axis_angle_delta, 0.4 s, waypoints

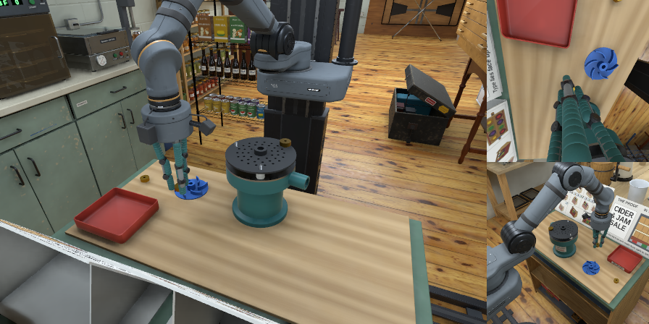R 612 -115 921, -1 1 -100, -62 -78 0, 24. Base. Camera 1078 255 1334, -78 -34 -52, -38 92 -2

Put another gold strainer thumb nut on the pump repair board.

position: 0.1 -0.8 -5.9; rotation: -0.02 -0.02 -1.00 17.0; gripper: 1.5
base: 0.0 0.0 0.0
